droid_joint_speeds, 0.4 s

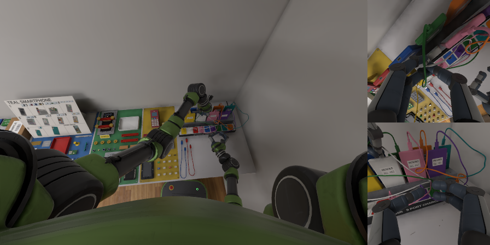R joints 12 -22 84 107 -48 -25, 481 -217 111, 98 -12 -18, -12 -99 0, 13, tips 0 -15 129, 12 14 131, -12 14 131. L joints -27 31 64 34 -93 77, 591 -101 173, 21 -2 -98, -62 -78 -12, 0, tips 0 2 141, 12 -9 147, -12 6 141. Torso joints 816. Base. Head 3 62. Camera 97 1 952, 47 2 -88, 5 -100 0

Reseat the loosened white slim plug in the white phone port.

[0.01, -0.01, 0.00, 0.00, -0.01, -0.01, 0.90, 0.000, 0.000, 0.000, 0.000, 0.000, 0.000, 0.000, 0.000, 0.000, -0.01, -0.01, 0.04, 0.00, -0.02, 0.02, 1.00, 0.000, 0.000, 0.000, 0.000, 0.000, 0.000, 0.000, 0.000, 0.000, 0.001, 0.000, 0.000, 0.000, 0.00, 0.00]
